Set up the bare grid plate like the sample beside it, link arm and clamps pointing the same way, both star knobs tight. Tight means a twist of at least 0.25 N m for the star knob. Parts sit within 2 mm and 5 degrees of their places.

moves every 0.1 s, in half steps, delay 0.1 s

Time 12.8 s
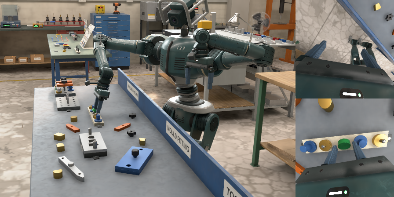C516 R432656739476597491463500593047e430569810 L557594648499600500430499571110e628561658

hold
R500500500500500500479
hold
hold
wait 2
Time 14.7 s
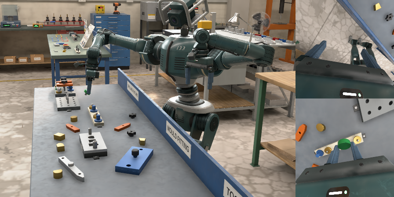C516 R418632752489599499495501600036e434563826 L557594648499600500430499571110e628561658

R426500565493572468500
R424498563489574469500
R424500563484574470500
R423498562480574475500
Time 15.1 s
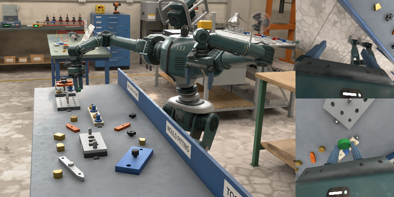C516 R402632766511599494546500589036e436567832 L557594648499600500430499571110e628561658

R421498561478570479500e506514520
R417498559476566482500e503510512
R418506558477560487500e503510508
R418520558479554490500
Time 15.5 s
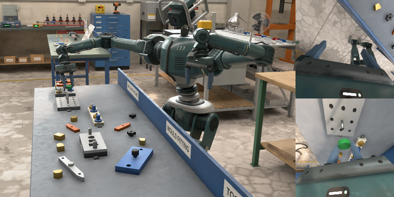C516 R386631779519594471584500554036e437570837 L557594648499600500430499571110e628561658

R435544547484540494500
R459570528492520498500
R481578511498506501500
R495568503
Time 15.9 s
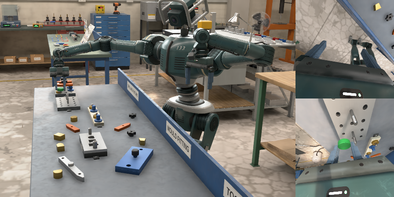C516 R373640788513588455596500527036e436575834 L557594648499600500430499571110e628561658

R498544501
R500520500
hold
hold
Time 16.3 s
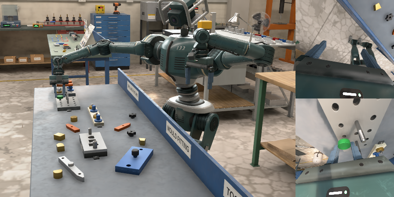C516 R372650789512589455596500527036e434579831 L557594648499600500430499571110e628561658

hold
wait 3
R504502502
R505506504
R502510503
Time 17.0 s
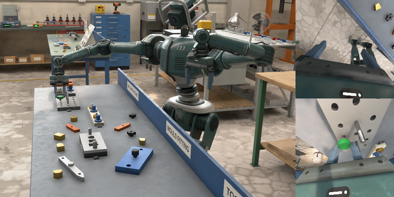C516 R372650789512589455596500527036e435579832 L557594648500600500430499571110e628561658

R501514502
R502520499
R500522500
R500518500
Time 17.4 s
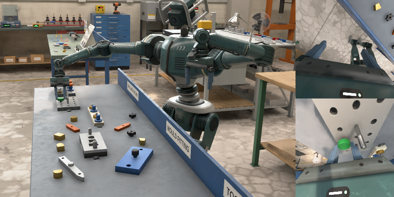C516 R373654789512589455596500527036e435580831 L557594648500600500430499571110e628561658

R500512500
R500506500
hold
hold
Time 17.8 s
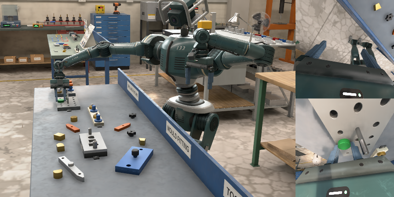C516 R372656789512589455596500527036e434581830 L557594648499600500430499571110e628561658

R500502500500500500519
hold
hold
hold
hold
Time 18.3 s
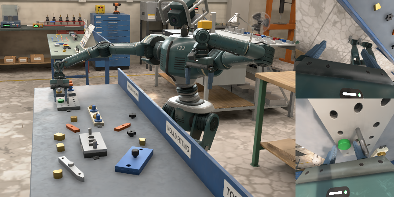C516 R372656789512589455596500527055e434582830 L557594648500600500430499571110e628561658

hold
R500486500
R500460500
R503432498
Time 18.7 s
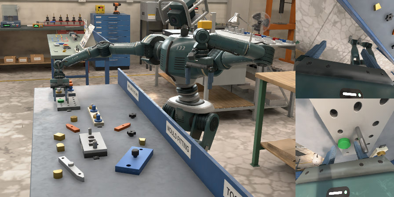C516 R372654789512589455596500527055e434581831 L557594648500600500430499571110e628561658

R507412493
R523418477503494501500
R546440454508486502500
R566466434512480504500e510472515
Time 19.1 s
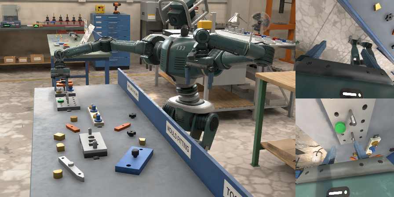C516 R376638786513589457595500530055e437575836 L557594648500600500430499571110e628561658

R572484425513476505500e500478500
R574496423516472506500e497482488
R574502423516470506500
R574504423516470509500
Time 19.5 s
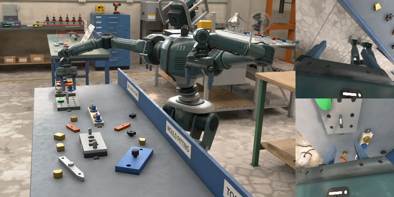C516 R391635770516594470588500547055e437571837 L557594648500600500430500571110e628561658

R572502425517470510500
R572502425515468512500
R572500425515468512500
R572500425513468513500e485472435
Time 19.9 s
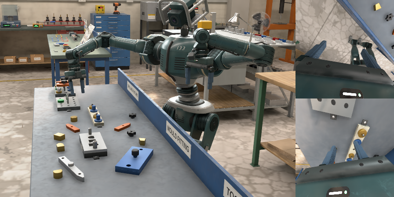C516 R406635754513598484575500566055e434567829 L557594648500600500430500571110e628561658

R571500423513470513500e487472427
R569502424512472514500e489476420
R571504423511472512500e493480415
R568510425508476512500e498482415
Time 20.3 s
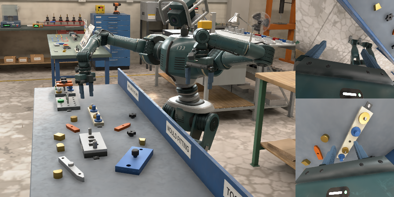C516 R421636738506600496559500581055e432562814 L557594648500600500430500571110e628561658

R563522429506482508500e502488414
R550536445503488505500e502504428
R531546467e500516454
R514538485
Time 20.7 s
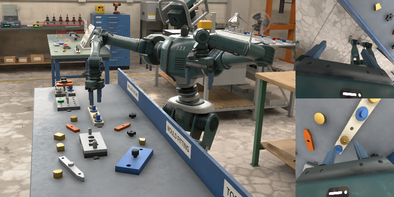C516 R433641725500600501549499587055e432560796 L557594647500600500430499571110e628561658

hold
R499502498498500501500
hold
R500500500
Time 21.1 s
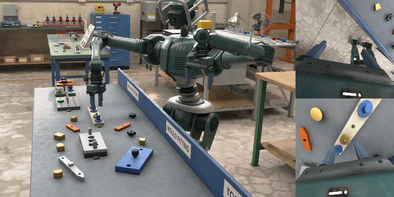C516 R434645724500600500549500587055e432562793 L557594648499600500430499571110e628561658

hold
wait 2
R498516501
R498534501
R498548501
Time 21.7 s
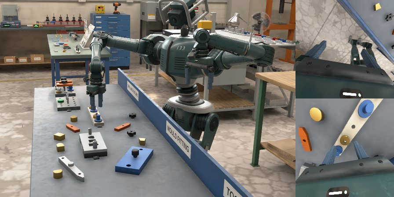C516 R434647724500600500549500587055e432562793 L557594648499600500430499571110e628561658

R498550501
R500544500
R500534500
R500518500
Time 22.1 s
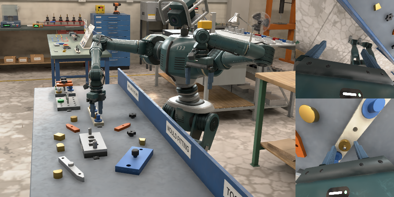C516 R434657724500600500549500587055e431567791 L557594648499600500430499571110e628561658

hold
hold
R500500500500500500471
hold
hold
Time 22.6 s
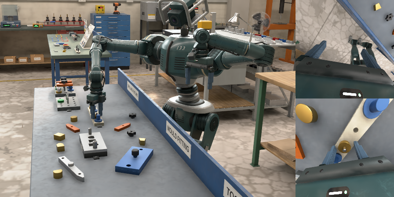C516 R434658724500600500549500587053e431569791 L557594648499600500430499571110e628561658

hold
hold
hold
R500496500
R500484500
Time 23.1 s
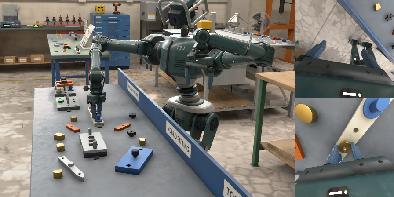C516 R434658724500600500549500587037e431569791 L557594648499600500430499571110e628561658

R500466500
R500448500
R500434500
R495416503e505460518
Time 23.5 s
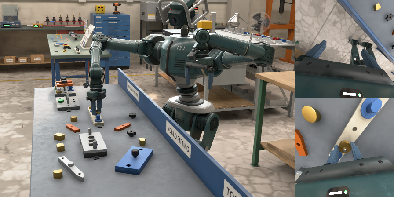C516 R434650724500600500549500587037e431564793 L557594648500600500430499571110e628561658

R486406515e507452529
R460422537
R434450556
R417478570
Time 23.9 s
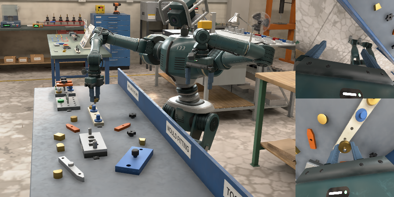C516 R430635727500600500549500587037e432558799 L557594647499600500430499571110e628561658

R414492573
R414498573
R412498574
R412500574e504508538
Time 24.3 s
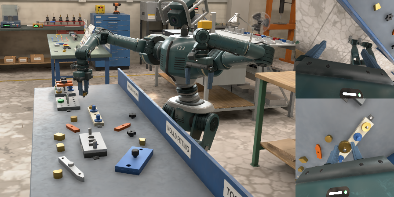C516 R412632742501600500549500587037e432560813 L557594648499600500430499571110e628561658

R414500573
R415498570
R414502573
R416512572
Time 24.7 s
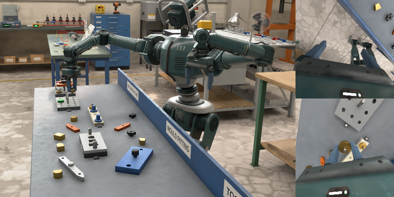C516 R394632758501600500549500587037e433563821 L557594648499600500430499571110e628561658

R422530567
R444558545
R470580523e494524485
R488580508
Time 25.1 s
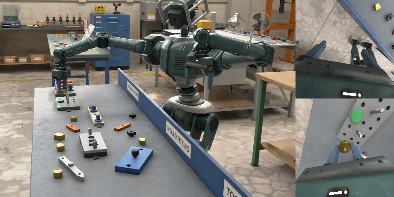C516 R378638771501600500549500587037e432568821 L557594648499600500430499571110e628561658

R497560499
R502534499
hold
hold
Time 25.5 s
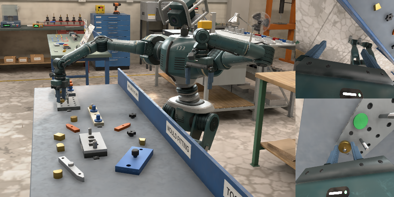C516 R377652772500600500549500587037e431572818 L557594648500600500430499571110e628561658

hold
R500498500500502500500
hold
hold
